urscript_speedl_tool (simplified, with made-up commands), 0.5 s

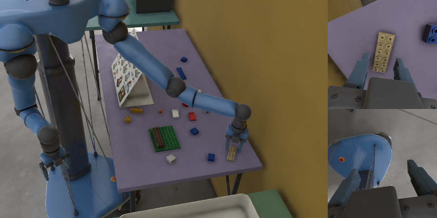R -421 1190 954, 0 100 0, -75 0 -66, 94. L 377 1165 1101, -1 100 0, -95 0 31, 49. Base. Camera 1969, 3 65 76, 100 -4 0

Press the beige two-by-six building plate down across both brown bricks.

right: speedl(in_tool([0.000, 0.000, 0.000, 0.00, 0.00, 0.00]), a=5)
right: rq_move(0)
left: speedl(in_tool([0.001, 0.000, 0.055, 0.00, 0.00, 0.01]), a=5)
left: rq_move(121)
set_base([0.000, 0.000, 0.000])
